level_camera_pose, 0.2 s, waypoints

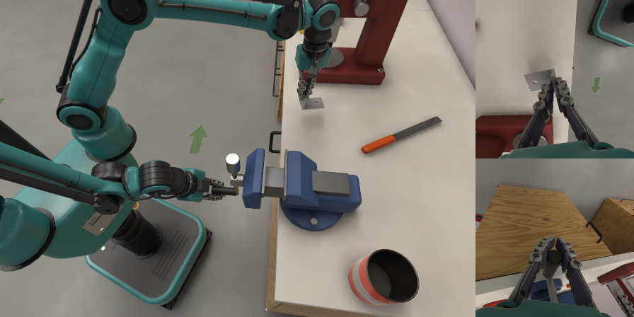R -92 703 333, 46 85 26, 12 -35 93, 18. L 181 575 608, 0 100 0, -100 0 -7, 5. Camera 687, -5 84 54, 100 5 0
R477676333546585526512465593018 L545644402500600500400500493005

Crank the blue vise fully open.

R475665319546585526512465593015 L545643401500600500400500493000
